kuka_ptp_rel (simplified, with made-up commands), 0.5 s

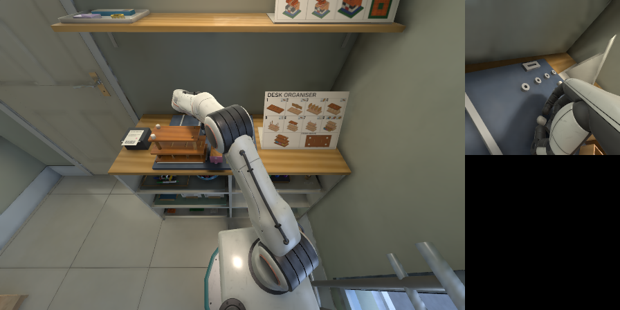R joints -26 45 67 -65 94 84, 719 170 21, -1 1 -100, 24 -97 -1, 14, tips 24 41 155, 25 92 156, 9 62 105, -14 57 94, -31 56 84. Torso joints 393. Base. Camera 19 148 655, 64 -8 -77, -12 -99 0

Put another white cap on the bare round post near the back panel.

GRIP(3.7)
SET_thumb({thumb_x 0.1, thumb_y 4.4, thumb_z 0.1})
SET_index({index_x 1.2, index_y -7.5, index_z 0.3})
